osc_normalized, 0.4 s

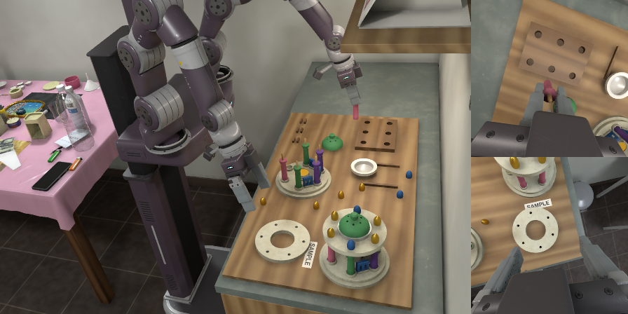R 347 -305 197, 37 -15 -92, -7 -99 13, 94. L 519 253 156, 28 4 -96, 14 -99 0, 21. Base. Camera 673 -1108 944, -34 74 -58, 94 31 -14

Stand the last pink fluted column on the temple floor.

[0.002, -0.001, -0.001, 0.000, 0.000, 0.000, -1.00, -0.500, -0.476, 0.015, -0.003, 0.005, -0.282, 0.65, 0.000, 0.000, 0.000]
